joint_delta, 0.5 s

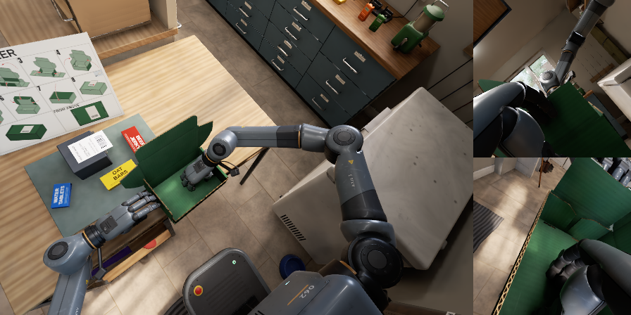R joints 73 57 -95 86 -56 43 118, 513 -80 822, -5 -10 -99, 9 99 -10, 41, tips 17 18 123, 26 77 125, 6 74 124, -15 75 121. L joints 22 61 -47 90 -20 56 68, 498 116 901, 8 -74 -67, -8 67 -74, 57, tips 17 -10 124, 27 -83 125, 6 -86 124, -16 -83 121. Torso joints 625. Base. Camera 310 90 1645, 23 -38 -89, -57 -80 20

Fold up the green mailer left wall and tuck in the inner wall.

R498485491481496505501509t500500500i500505501m500513503r500500500 L617483405494407392610501t500500500i500500500m500500501r500500500 T499 B500500500
